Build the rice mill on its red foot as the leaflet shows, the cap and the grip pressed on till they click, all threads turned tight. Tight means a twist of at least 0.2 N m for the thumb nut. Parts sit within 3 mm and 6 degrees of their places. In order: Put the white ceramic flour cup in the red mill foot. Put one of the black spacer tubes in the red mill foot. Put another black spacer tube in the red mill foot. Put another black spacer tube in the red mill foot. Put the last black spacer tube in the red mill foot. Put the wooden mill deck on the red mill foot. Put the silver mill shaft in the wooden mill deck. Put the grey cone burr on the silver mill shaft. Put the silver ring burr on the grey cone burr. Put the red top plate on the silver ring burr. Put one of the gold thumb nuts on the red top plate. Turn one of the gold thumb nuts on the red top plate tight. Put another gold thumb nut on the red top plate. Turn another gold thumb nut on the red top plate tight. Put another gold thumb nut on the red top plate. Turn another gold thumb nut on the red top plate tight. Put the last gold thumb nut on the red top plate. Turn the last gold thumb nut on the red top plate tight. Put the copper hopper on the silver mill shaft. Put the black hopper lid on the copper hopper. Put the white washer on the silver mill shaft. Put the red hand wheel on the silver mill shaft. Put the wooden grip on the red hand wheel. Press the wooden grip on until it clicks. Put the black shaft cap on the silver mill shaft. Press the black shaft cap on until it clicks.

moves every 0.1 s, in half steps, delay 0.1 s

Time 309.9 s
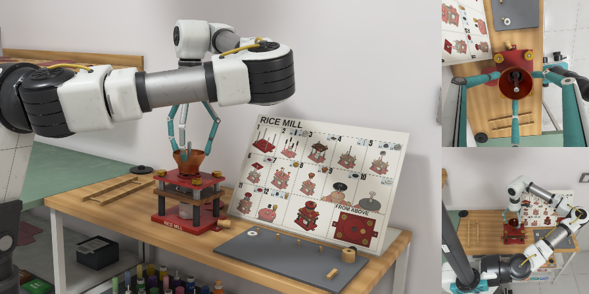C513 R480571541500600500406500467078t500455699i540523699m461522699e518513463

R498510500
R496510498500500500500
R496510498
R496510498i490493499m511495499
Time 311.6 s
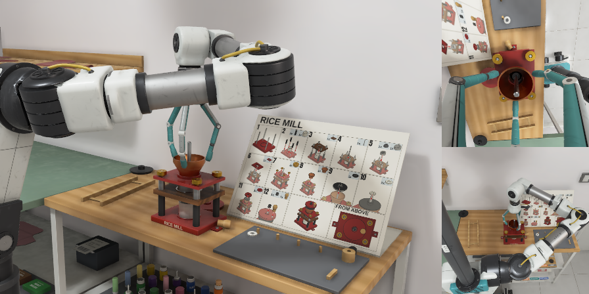C513 R480574541500600500406500467088t500450699i544525700m457525699e518515462

R496474500
R496446500t500503500i498498500m502498500
R496410502t500508500i493496500m507496500e494466504
R492394508500502500500t500512500i490494500m510494500e491454514
R478420541504512500500t500512500i490494500m510494500
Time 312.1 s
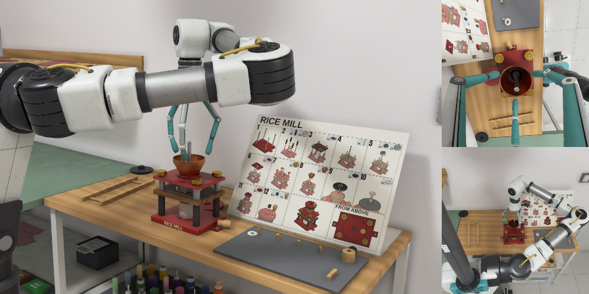C513 R480566541500600501406500467076t500456700i539522700m461522699e517510463

R460464576506520502500t500512500i489494500m510494500
R449508605508528502500t500512500i489494500m510494500
R444532617508530504500t500512500i489494500m510494500
R444542619510532503500t500512500i489494500m511494500
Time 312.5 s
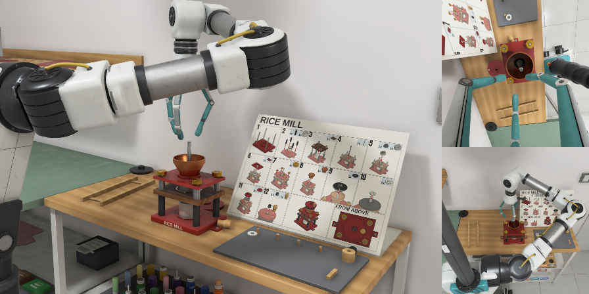C513 R475560553500600503403500478044t500473700i525515700m474514699e515506477

R444546617510532503500t500511500i489494500m510494500
R444546617510530503500t500505500i495497500m504498500
R444546617510530503500t500503500i496498500m504498500
R444546617512530503500t500504499i495497499m505497499e470512590
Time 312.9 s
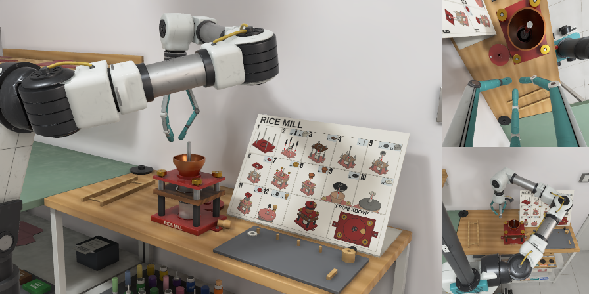C513 R466568573499600508400499495020t500484700i514508700m484509699e511507494

R444546617512532503500t500501500i498499500m502499500e464510590
R444546617512532505500m501500500e462510586
R444546617512532505500e456514588
R444546617512530505500i501500500e454520588
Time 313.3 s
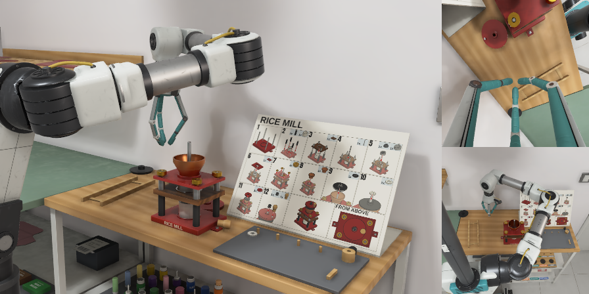C513 R457575592498599514401496513015t500486699i512507700m488507699e504508509

R442546615510530503500
R442546617510530503500
R442546617510532503500
R444546617512532503500
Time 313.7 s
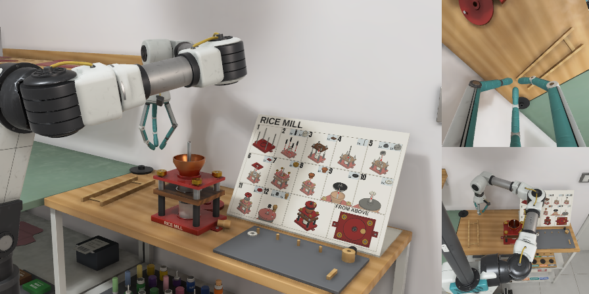C513 R449583612499598519405493529016t500486699i512507700m488507699e495512524

R444546617512532503500
R444546617512530503500
R442546615512530503500
R442546615510522502500
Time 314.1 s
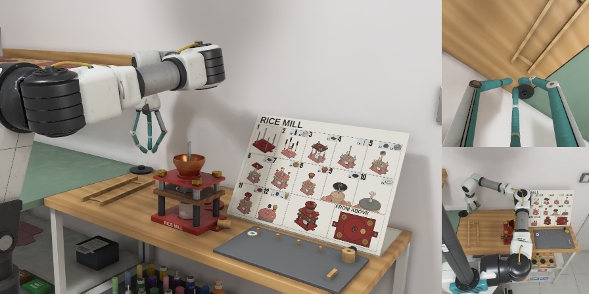C513 R440591631500597524411489545016t500486699i512507700m488507699e482517538

R445544611506514502500
R455536594
R466526572
R478514543
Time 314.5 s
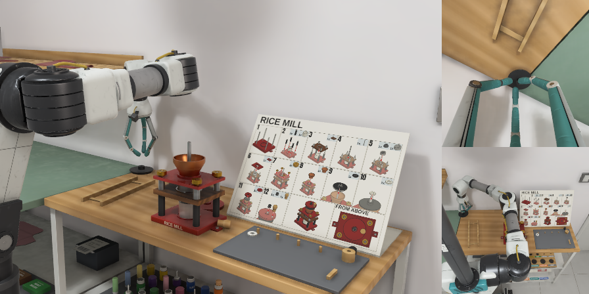C513 R432598649501596526415487552016t500486699i512507700m488507699e466523549

hold
hold
hold
hold
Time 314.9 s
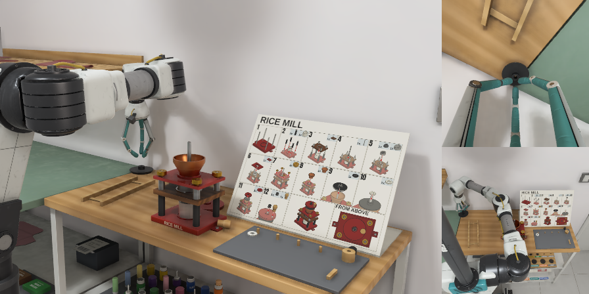C513 R430599653501596527415486552016t500486699i512507700m488507699e463524550

R496516498
R496534500
R496550498
R498552500
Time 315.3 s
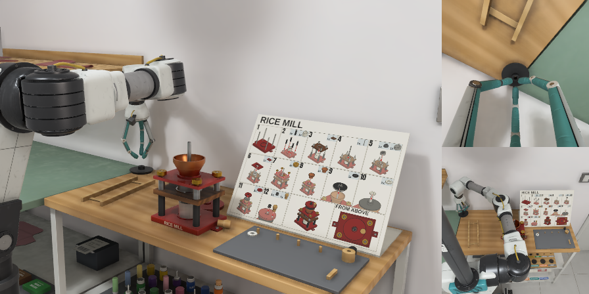C513 R430603653501596527415486551016t500486699i512507700m488507699e463526550

R498546498
R498534498
R498520498
R498510496
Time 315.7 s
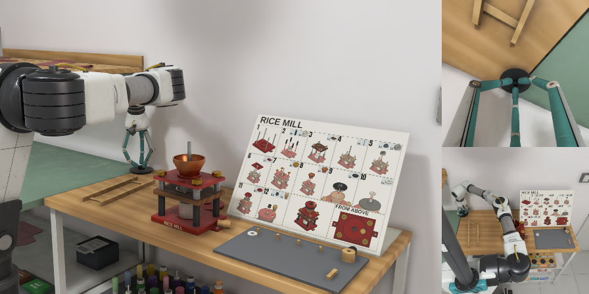C513 R430610653501596527415486551016t500486699i512507700m488507699e462530550

R507502486
R517498471
R526498459
R530498450
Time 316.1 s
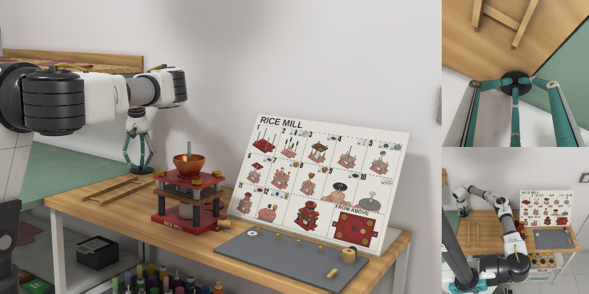C513 R432611650501596527415486551016t500486699i512507700m488507699e467529548

R531498446
R533498446
R533498446
R533498448
